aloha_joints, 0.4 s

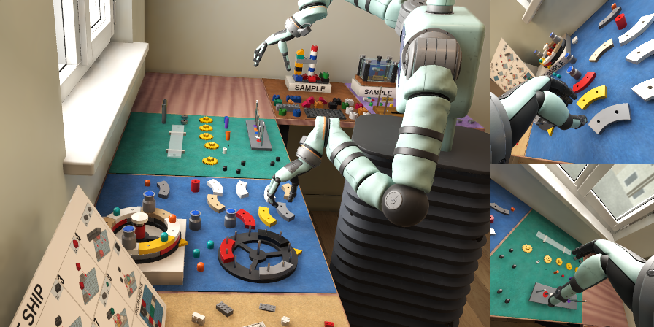R joints 97 60 -83 127 -148 94 -115, 447 -108 1056, 0 0 -100, 100 0 0, 81, tips 13 -10 103, 18 89 104, 3 90 105. L joints 1 36 -35 132 36 -132 133, 314 257 813, 0 1 -100, -70 -71 -1, 35, tips 13 -16 104, 18 -63 105, 4 -63 105. Torso joints 282. Base. Camera 162 1348 1428, 21 -88 -43, -96 -26 8
[0.011, 0.622, -0.611, 2.300, 0.625, -2.299, 2.319, 0.43, 0.013, -0.016, 0.104, 0.018, -0.063, 0.105, 0.004, -0.063, 0.105, 1.694, 1.049, -1.444, 2.222, -2.586, 1.649, -2.001, 1.00, 0.013, -0.010, 0.103, 0.018, 0.089, 0.104, 0.003, 0.090, 0.105, 0.282, 0.000, 0.000, 0.000]

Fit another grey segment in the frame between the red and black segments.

[0.084, 0.669, -0.771, 2.264, 0.556, -2.148, 2.245, 0.43, 0.013, -0.016, 0.104, 0.018, -0.063, 0.105, 0.004, -0.063, 0.105, 1.695, 1.049, -1.444, 2.224, -2.586, 1.650, -2.001, 1.00, 0.013, -0.010, 0.103, 0.018, 0.089, 0.104, 0.003, 0.090, 0.105, 0.282, 0.000, 0.000, 0.000]
